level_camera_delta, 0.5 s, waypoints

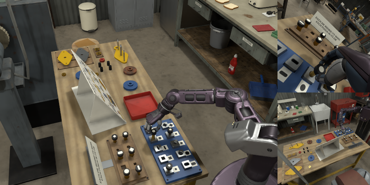R 75 940 822, 1 100 -3, -95 0 -33, 22, tips 13 21 104, 20 57 105, 5 55 105, -8 35 48, -18 35 43. Base. Camera 1843, 0 65 76, 100 -1 0

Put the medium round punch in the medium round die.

R500512500500500500485t502517496i498490498m500493498r500499501l500499501 B500500500
